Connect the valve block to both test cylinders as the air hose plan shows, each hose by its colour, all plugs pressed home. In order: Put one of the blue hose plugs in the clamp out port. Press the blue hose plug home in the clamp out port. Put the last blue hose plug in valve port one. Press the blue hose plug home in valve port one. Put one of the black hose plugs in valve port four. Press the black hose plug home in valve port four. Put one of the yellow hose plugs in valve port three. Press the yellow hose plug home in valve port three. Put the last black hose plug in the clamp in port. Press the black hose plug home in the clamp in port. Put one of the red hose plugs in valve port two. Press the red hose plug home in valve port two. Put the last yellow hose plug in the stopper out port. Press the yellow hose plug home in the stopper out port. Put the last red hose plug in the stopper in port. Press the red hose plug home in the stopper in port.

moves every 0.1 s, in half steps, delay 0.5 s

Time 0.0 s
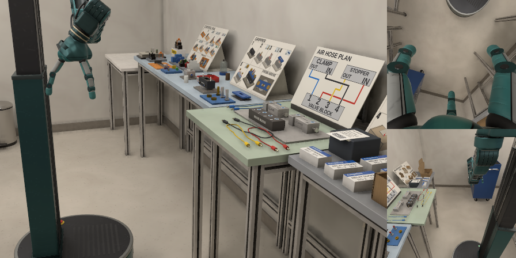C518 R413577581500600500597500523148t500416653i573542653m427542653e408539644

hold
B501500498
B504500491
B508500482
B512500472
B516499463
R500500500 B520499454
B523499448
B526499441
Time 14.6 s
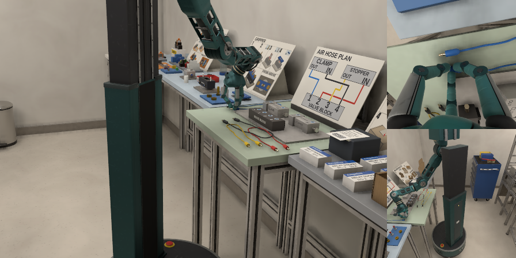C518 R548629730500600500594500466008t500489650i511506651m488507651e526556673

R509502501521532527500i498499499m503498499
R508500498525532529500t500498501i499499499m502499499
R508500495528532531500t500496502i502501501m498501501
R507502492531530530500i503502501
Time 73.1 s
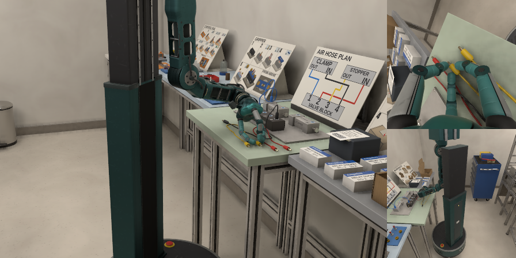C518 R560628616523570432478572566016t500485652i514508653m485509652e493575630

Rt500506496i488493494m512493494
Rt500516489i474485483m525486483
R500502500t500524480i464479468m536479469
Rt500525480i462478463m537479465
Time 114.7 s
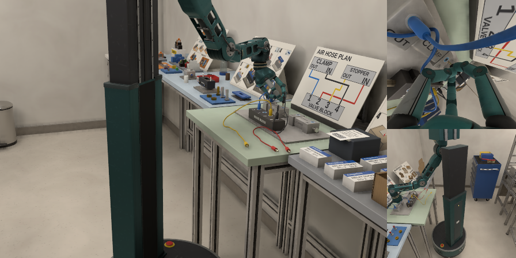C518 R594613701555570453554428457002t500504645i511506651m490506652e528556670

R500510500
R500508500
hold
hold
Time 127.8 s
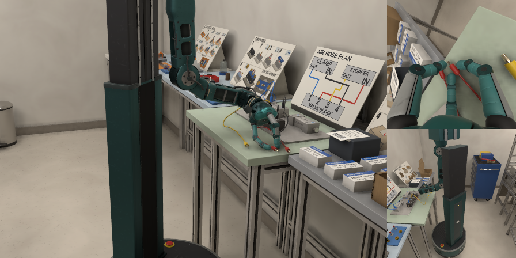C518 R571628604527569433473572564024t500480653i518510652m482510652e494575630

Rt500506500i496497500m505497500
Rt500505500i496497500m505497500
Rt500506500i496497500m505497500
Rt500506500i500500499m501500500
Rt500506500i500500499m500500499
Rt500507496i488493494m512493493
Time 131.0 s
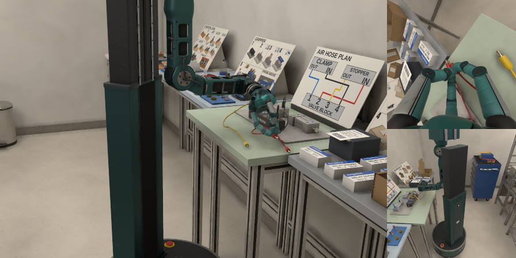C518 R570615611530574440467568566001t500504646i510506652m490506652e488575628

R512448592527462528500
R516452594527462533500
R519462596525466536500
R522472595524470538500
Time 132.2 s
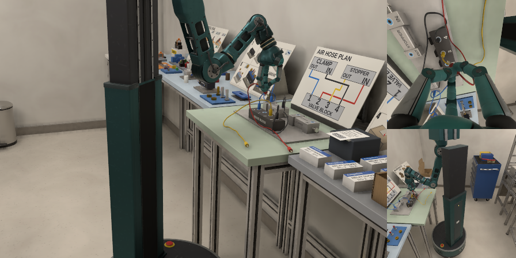C518 R574594670485599506409484539001t500504645i510506652m490506652e519570645

R505548499517506534500
R504536498513504524500
R501526498510502515500
R501516498505500508500
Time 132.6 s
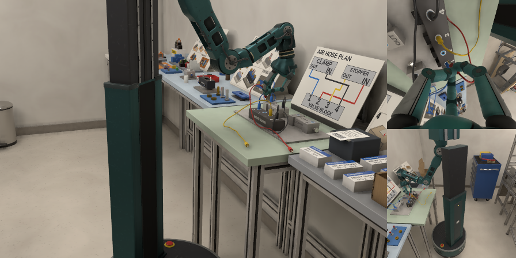C518 R578603678451585520422447534001t500504645i510506652m490506652e534563647

R501508498501500503500
hold
hold
R500500500501500498500
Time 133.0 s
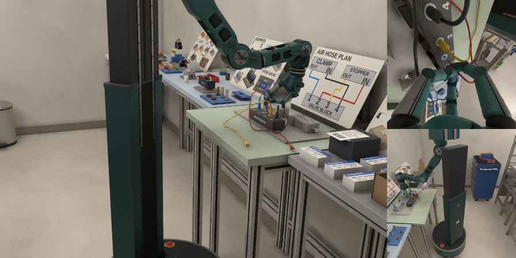C518 R578610678436571529435430530001t500504645i510506652m490506652e540559646

hold
hold
R500502500
R500506500501500503500
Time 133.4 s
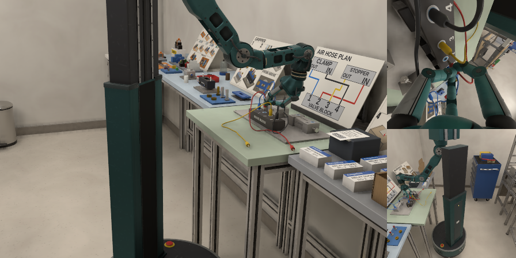C518 R578612678435570530437428530001t500504645i510506652m490506652e542558646

R500512500502500504500
R503514499
R501512498
R501508498
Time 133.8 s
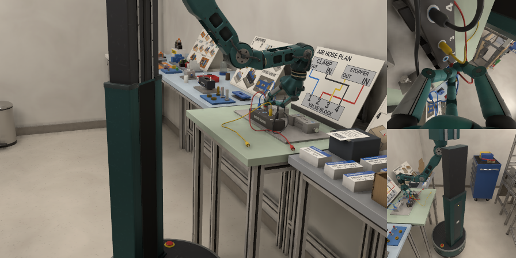C518 R578612678435570530437428529001t500504645i510506652m490506652e542558646

R500508500
hold
hold
hold
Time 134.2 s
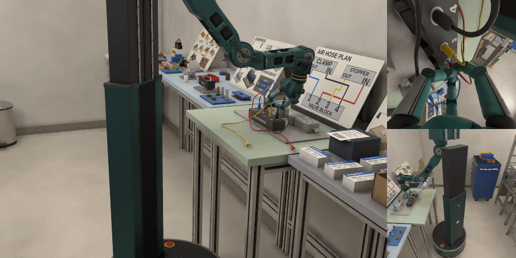C518 R578614678434568531438427528001t500504645i510506652m490506652e543558646

R500502500492500486500
R497502501487500471500
R495502501484500465500
R495502501483500466500
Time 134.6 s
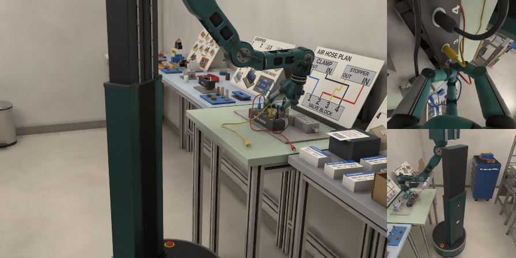C518 R578615678434568531438427528002t500504645i510506652m490506652e543558646

R497504501486500473500
R500506500489500479500
R500506500
R500506500498500496500
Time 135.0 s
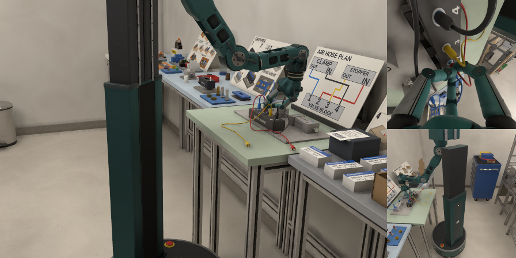C518 R578615678446580525427440534002t500504645i510506652m490506652e535563646

hold
hold
R502500501500500500500
hold
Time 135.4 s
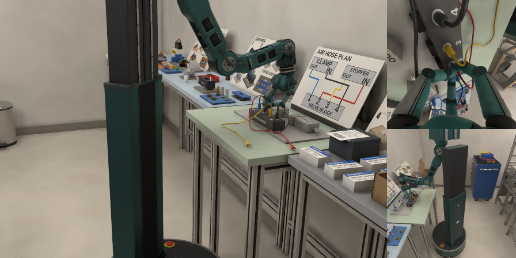C518 R578615678458589519419454537002t500504645i510506652m490506652e529566646

hold
hold
R500500500500500500500
hold
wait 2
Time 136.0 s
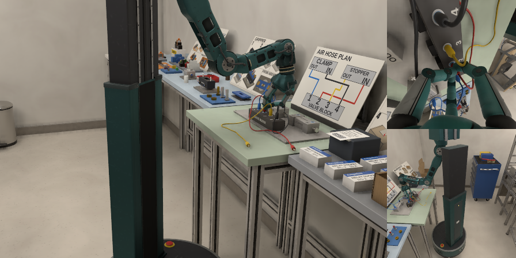C518 R578615678458589519420454537002t500504645i510506652m490506652e529566646

Rt500516487i463479466m538478464
R500502500t500507494i472484478m529483477
R500504500499500497500t500491503i490494493m510494493
Rt500481507i502501500m497502500
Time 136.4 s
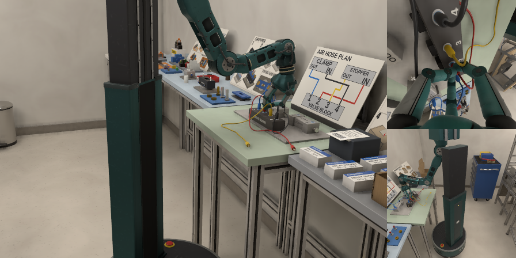C518 R578615678458589519420454537002t500504645i510506652m490506652e529566646

Rt500481507i504502501m496503500
Rt500485506i504503501m495503501
Ri504503501m495503501
Rm498501500
R498500499i501500500m500500499
Ri499500500m501499500
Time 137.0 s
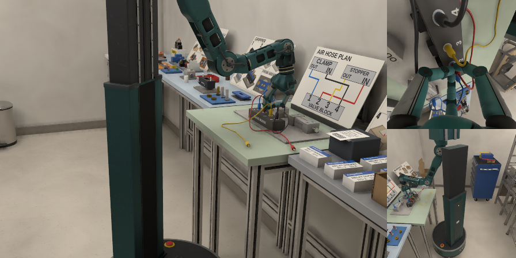C518 R578615678459589519419455537004t500493649i511506652m489506652e528566646

R500500500499500497500
R496494502494500487500
R491490504488500477500
R487488506486500473500
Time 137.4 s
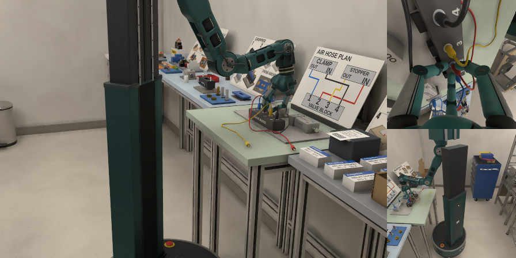C518 R578616678459589519419455537017t500484653i515509653m485509652e528566646

R489488507488500474500
R490488505488500474500
R490488505486500473500
R490488505486500473500
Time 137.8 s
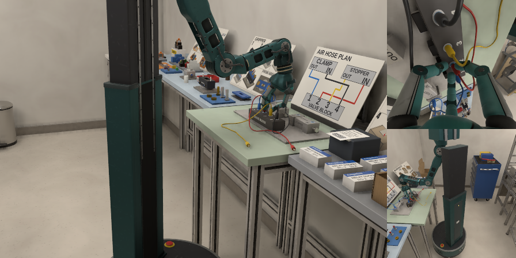C518 R578615678465592516416461539016t500484653i514508653m486508653e526567646

R490490505490498475500
R493494503493498484500
hold
hold
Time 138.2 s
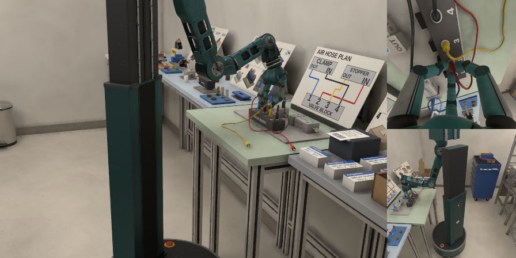C518 R576612679487599506410485542016t500484653i514508653m486508653e516571646

hold
hold
Rt500503500i498499500m502499500
Rt500506500i495497500m505497500
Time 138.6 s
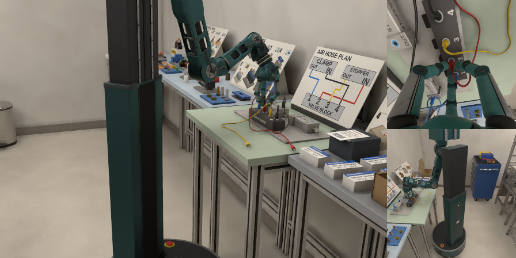C518 R574611680499600501409499541016t500484653i514508653m486508653e511572646

hold
Rt500506500i495497500m505497500
Rt500506500i495497500m505497500
Rt500506500i495497500m505497500
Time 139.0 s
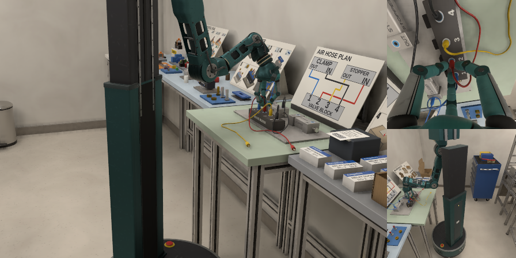C518 R575611680499600501409498541016t500484653i514508653m486508653e511572646

Rt500505497i493496496m507496496
Rt500508496i489494494m510494494
Rt500509496m510494494
hold
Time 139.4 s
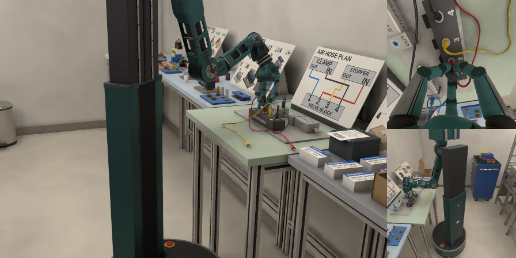C518 R575611680499600501409498541003t500491653i509505653m491505653e511572646

hold
R500508500t500508496
R500518500
R498526499
R498530499
R500526500
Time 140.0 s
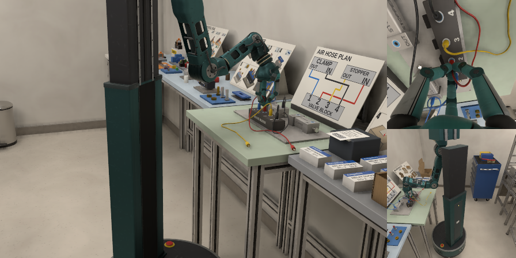C518 R575611680499600501409499541001t500493653i509505654m492505654e511572646

hold
R500514500
R500504500
R499500502
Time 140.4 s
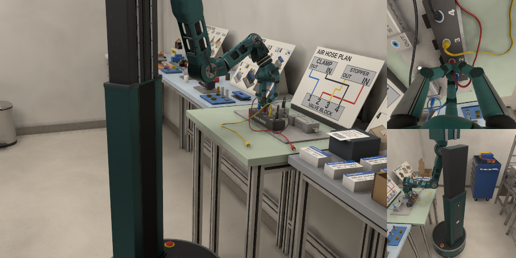C518 R575612680499600501409499541001t500493653i508505653m492505653e511572646

R499498502
hold
R500498500
hold
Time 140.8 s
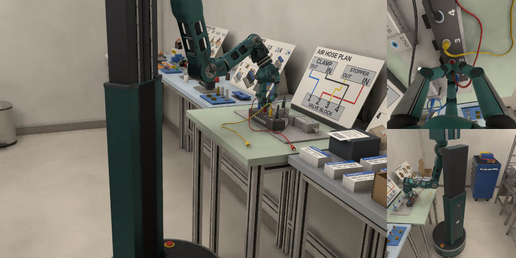C518 R575612679499600501409499541001t500493653i508505653m492505653e511572645

hold
hold
Rt500503497i494496496m506496496
Rt500495499i502501498m498501498
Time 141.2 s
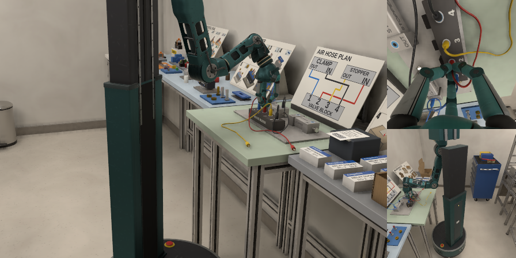C518 R575612679499600501409498541001t500493653i508505653m492505653e511572645

Rt500488499i508505499m492505499
Rt500487500i510506499m490506499
hold
Ri504502500m496503500
Rt500499500
R500498500
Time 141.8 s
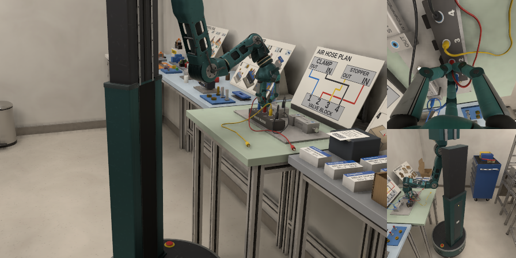C518 R575612679499600501409498541003t500491652i509505653m491505652e511572645

R500492500
R500484500
R501470498
R504458498
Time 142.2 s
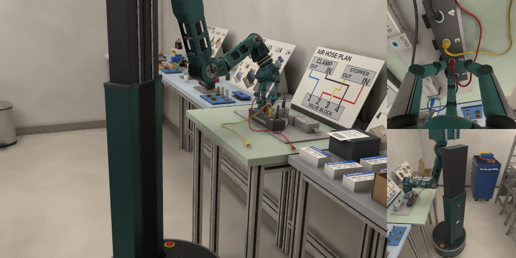C518 R575612680499600501409498541024t500479652i518510652m482510652e511572645

R509454496
R509456494498502499500
R490448478493510489500
R468438457487522476500
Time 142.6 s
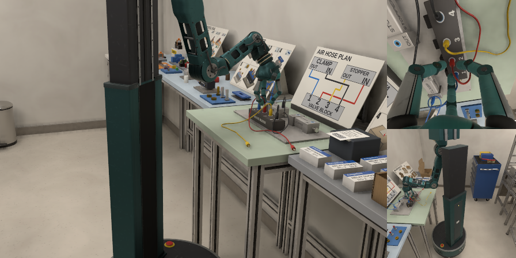C518 R575608679499600501409498541024t500479652i518510652m482510652e512572646

R447460426481532470500
R439498397475538471500
R444536384472540476500
R456560384469540479500
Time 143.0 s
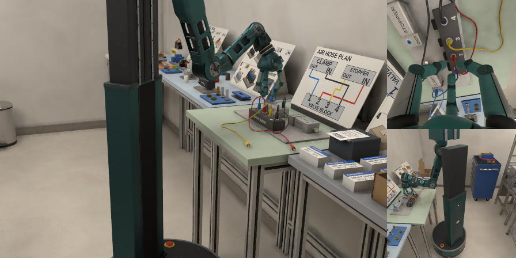C518 R576600678500600500410500543024t500479652i518510652m482510652e514571648

R465574385468538480500
R467574389466536479500
R463572388467534478500
R460568389468532476500
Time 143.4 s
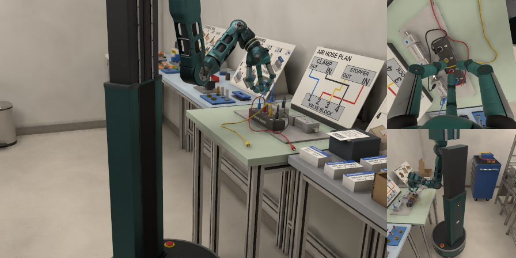C518 R566594661519597484424525560024t500479652i518510652m482510652e504574641

R461556402471528478500
R470542423476524481500
R481534451482520487500
R489528472488516493500
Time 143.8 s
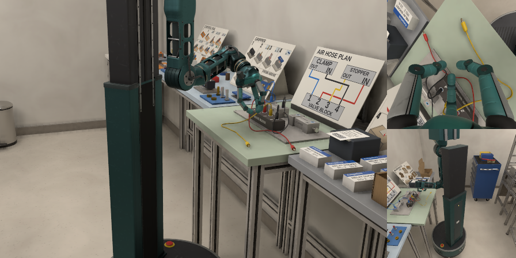C518 R559609636525586456448550569024t500479652i518510652m482510652e491575628

R495516490495510497500
hold
hold
hold
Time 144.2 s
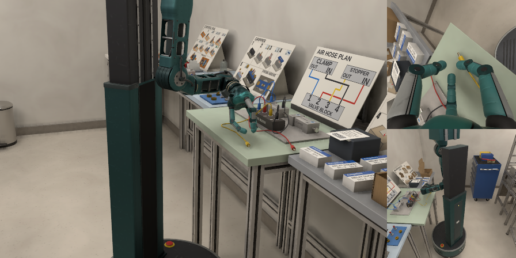C518 R552619616527572436471569566024t500479652i518510652m482510652e484575622

R499510497
R499522497
R498524499
R500522500
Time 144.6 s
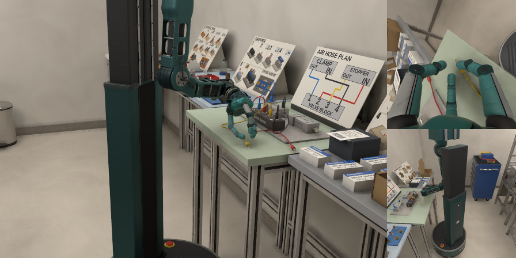C518 R551622614524569432476572565024t500479652i518510652m482510652e485575623

R500516500
R500510500
hold
hold
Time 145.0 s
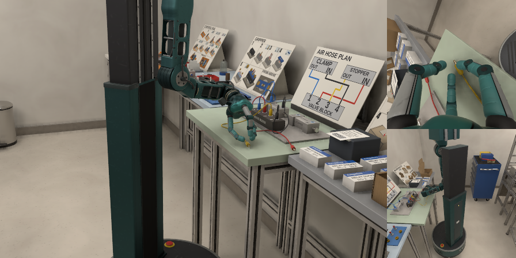C518 R550626613524569432476572565024t500479652i518510652m482510652e486575624

hold
Rt500505500i497498500m503498500
hold
Ri496498500
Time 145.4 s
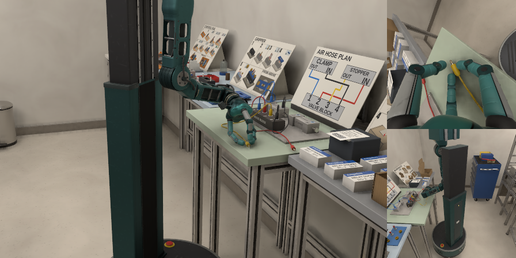C518 R550628613524569432476572565024t500479652i518510652m482510652e486575624

Rt500505500i496498500m503498500
Ri496498500m503498500
Rt500504500i496498500m503498500
Rt500505500i496498500m504498500
Ri501500500m499500500
Rt500505500i501500500
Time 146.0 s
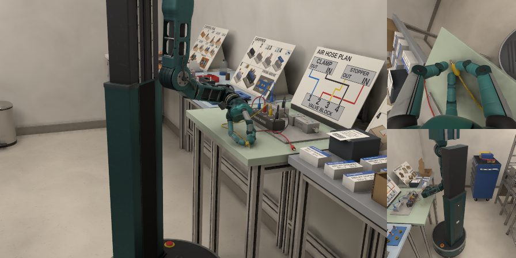C518 R550628613524569432476572565017t500484652i515509652m485509652e486575624

Rt500505500
Rt500502499i495497498m505497498
Rt500511493i482490489m518490490
Rt500520484i470483476m530483477
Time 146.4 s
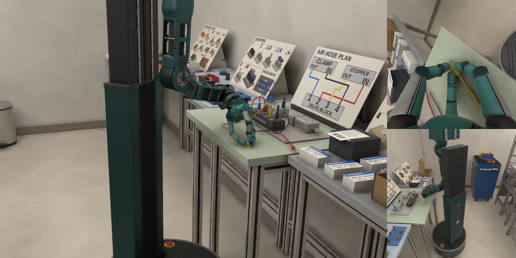C518 R550628613524569432476572565010t500489652i512507653m487507652e486575624

Rt500526479i464479466m536479467
hold
Rt500518486i463479465
Rt500516487
